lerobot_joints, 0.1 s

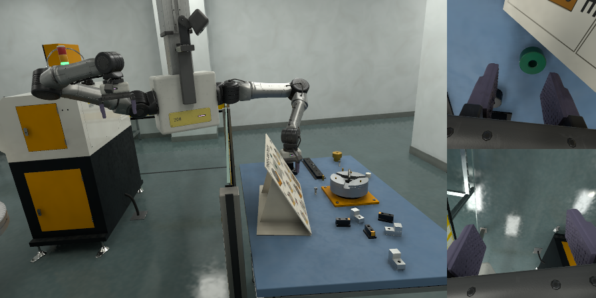R joints 146 66 -119 123 -61 98 -126, 364 -325 463, 0 0 -100, 0 -100 0, 94. L joints 78 83 -117 123 65 -59 27, 314 419 58, 0 0 -100, -36 -93 0, 51. Torso joints 403. Base. Camera 1503 -335 628, -90 31 -30, 35 93 -9
{"right_j1.pos": 145.6, "right_j2.pos": 66.2, "right_j3.pos": -119.3, "right_j4.pos": 123.4, "right_j5.pos": -60.5, "right_j6.pos": 97.8, "right_j7.pos": -126.5, "right_grip.pos": 100, "left_j1.pos": 77.8, "left_j2.pos": 82.7, "left_j3.pos": -117.2, "left_j4.pos": 123.1, "left_j5.pos": 64.6, "left_j6.pos": -58.8, "left_j7.pos": 27.0, "left_grip.pos": 54, "t1.pos": 402.6, "forward.pos": 0.0, "left.pos": 0.0, "turn_left.pos": 0.0}

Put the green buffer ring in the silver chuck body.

{"right_j1.pos": 145.6, "right_j2.pos": 66.2, "right_j3.pos": -119.3, "right_j4.pos": 123.4, "right_j5.pos": -60.5, "right_j6.pos": 97.8, "right_j7.pos": -126.5, "right_grip.pos": 100, "left_j1.pos": 77.0, "left_j2.pos": 82.8, "left_j3.pos": -117.4, "left_j4.pos": 125.3, "left_j5.pos": 62.7, "left_j6.pos": -59.1, "left_j7.pos": 29.5, "left_grip.pos": 54, "t1.pos": 402.6, "forward.pos": 0.0, "left.pos": 0.2, "turn_left.pos": 0.0}
